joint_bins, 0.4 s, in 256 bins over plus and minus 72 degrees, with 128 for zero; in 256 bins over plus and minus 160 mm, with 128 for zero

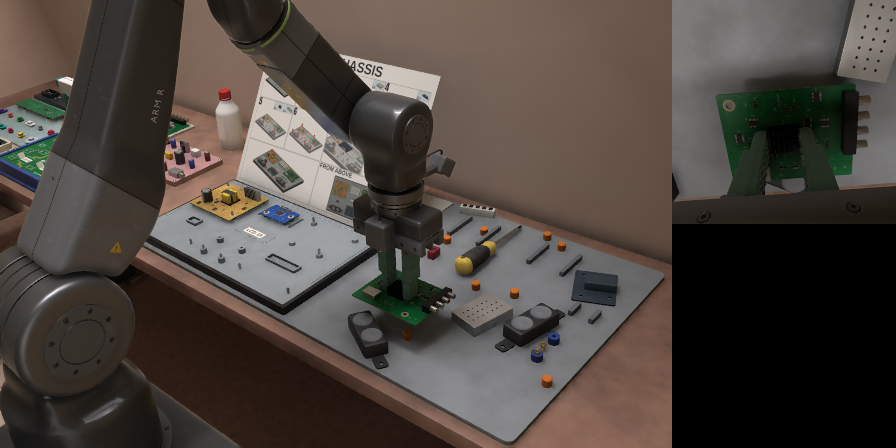R joints 3 38 102 -1 41 -2, 476 -87 771, 0 -1 -100, 0 -100 1, 24. Torso joints 351. Base. Camera -167 -620 1355, 61 61 -50, 68 -73 -7

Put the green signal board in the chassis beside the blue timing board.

103 131 119 128 134 153 42 128 128 128 128
